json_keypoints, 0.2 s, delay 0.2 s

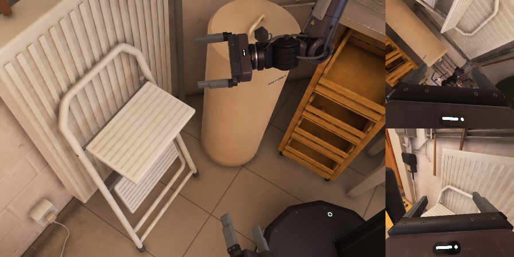R 428 -439 986, 98 -15 -13, -12 -97 21, 110. L 407 -55 864, 0 -98 -19, 66 -14 74, 110. Camera 584 151 1691, -12 -50 -86, -98 19 3
{"right": {"points": [310.6, -421.6, 1001.0, 435.9, -376.2, 971.9, 420.7, -502.3, 999.8]}, "left": {"points": [406.9, 62.9, 887.0, 450.4, -64.0, 911.7, 364.3, -45.6, 816.0]}}

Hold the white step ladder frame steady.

{"right": {"points": [334.0, -451.9, 955.9, 463.4, -423.1, 923.5, 431.0, -547.2, 944.5]}, "left": {"points": [425.9, 38.8, 872.2, 458.7, -90.9, 899.2, 402.4, -63.7, 785.3]}}
